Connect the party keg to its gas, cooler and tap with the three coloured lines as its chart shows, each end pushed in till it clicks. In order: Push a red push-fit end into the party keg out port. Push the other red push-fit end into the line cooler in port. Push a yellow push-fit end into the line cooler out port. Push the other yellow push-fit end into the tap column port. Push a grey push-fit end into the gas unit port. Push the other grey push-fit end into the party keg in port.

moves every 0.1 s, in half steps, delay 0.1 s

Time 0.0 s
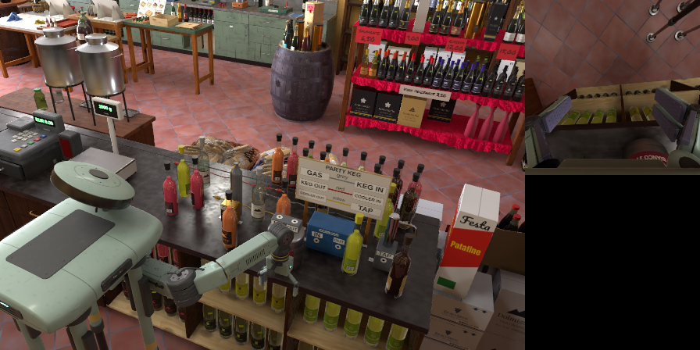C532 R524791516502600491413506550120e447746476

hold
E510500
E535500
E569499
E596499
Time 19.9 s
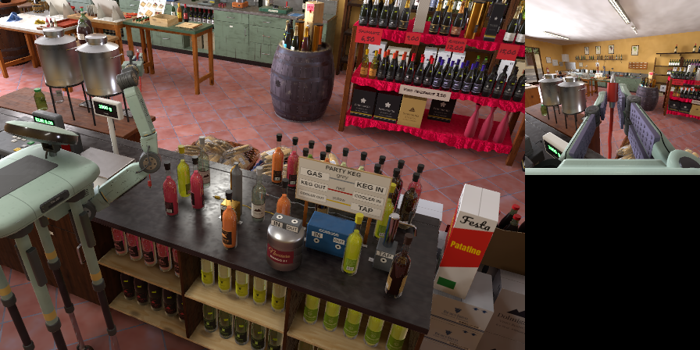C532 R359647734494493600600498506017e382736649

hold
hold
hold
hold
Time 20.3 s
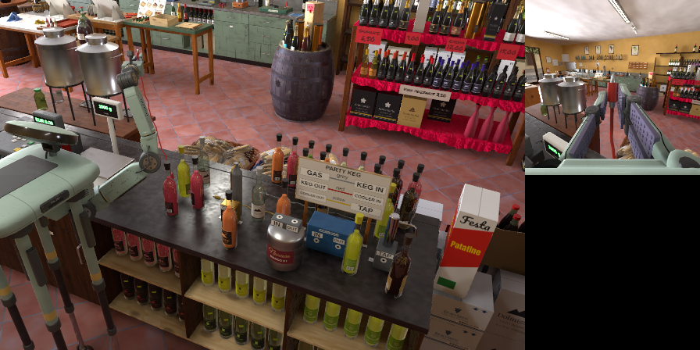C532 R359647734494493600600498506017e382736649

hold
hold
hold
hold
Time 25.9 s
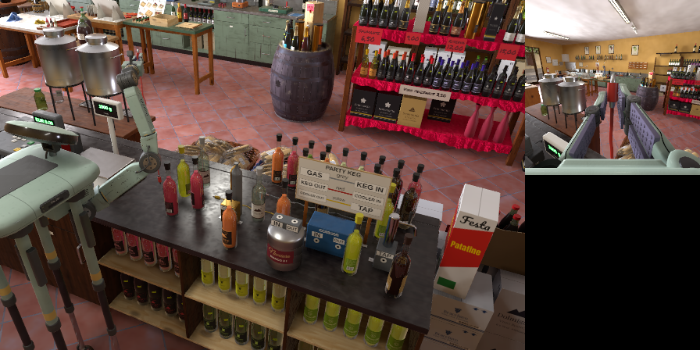C532 R359647734494493600600498506017e382736649

hold
hold
hold
hold
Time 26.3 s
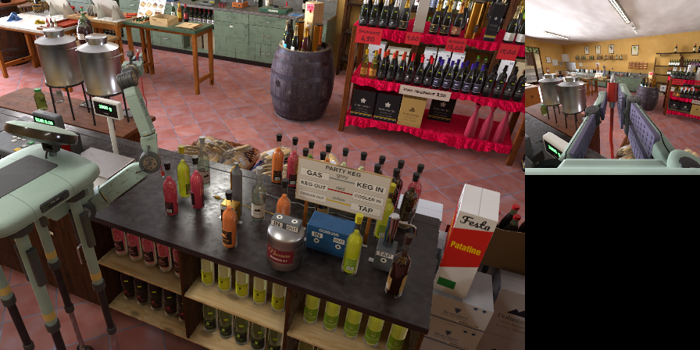C532 R359647734494493600600498506017e382736649

hold
hold
B497499500
B490497500
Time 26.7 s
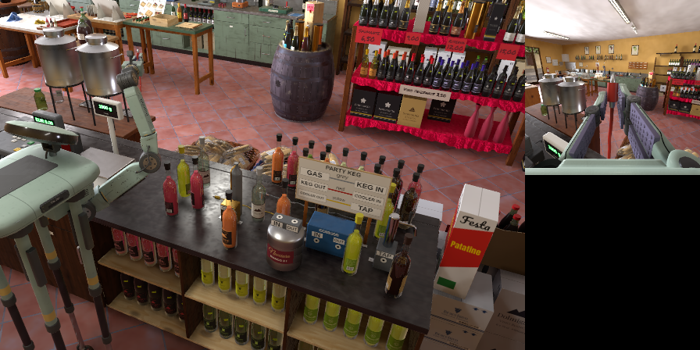C532 R359647734494493600600498506017e382736649

B479494500
B467491500
B456487500
B448485500
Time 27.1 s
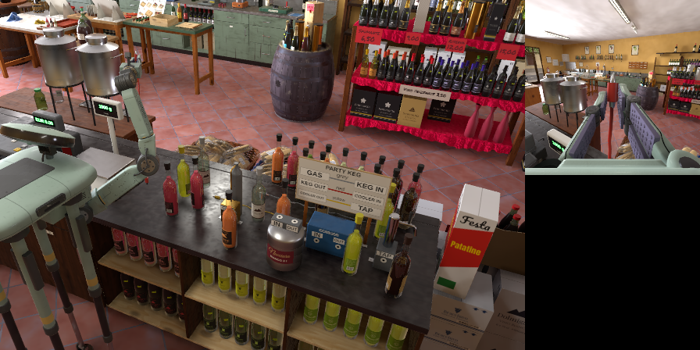C532 R358647727494493600600498506017e381736642

B443483500
B438482500
B436481501
B434481501
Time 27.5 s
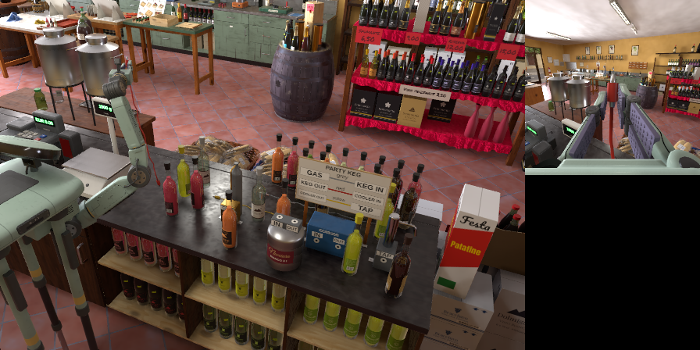C532 R353647702494493600600498506017e377736617

B435481500
B440482500
B446484500
B454487500
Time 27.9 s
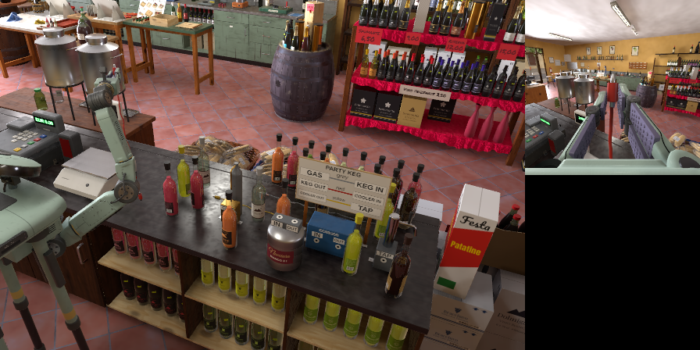C532 R348647674494493600600498506017e371736590

B463489500
B473492500
B484495500
hold
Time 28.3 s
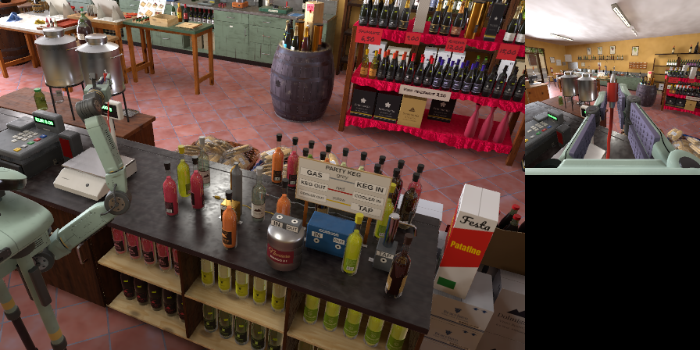C532 R345647657494493600600498506017e368736573

B500498500
B501495499
B500491498
R503498497 B500488497
